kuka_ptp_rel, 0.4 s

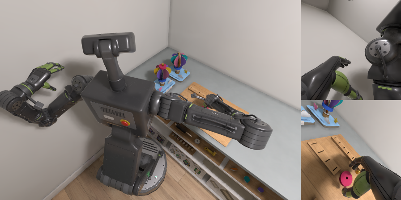R joints 51 106 -84 134 34 -37 68, 318 -412 43, 2 0 -100, 99 -14 2, 66, tips 15 6 124, 24 87 126, 6 87 125, -10 40 66, -21 39 59. L joints 139 138 -10 131 148 -110 8, 9 342 374, 69 14 -71, -73 17 -66, 96, tips 15 12 123, 21 -106 124, 4 -106 125, -13 -107 122, -28 -104 102. Torso joints 440. Base. Camera -345 -292 879, 57 23 -79, 33 -94 -4

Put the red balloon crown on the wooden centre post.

R: PTP_REL {A1 -0.12, A2 -2.00, A3 -3.48, A4 -1.76, A5 -5.69, A6 1.12, A7 3.92}
R: GRIP(66.3)
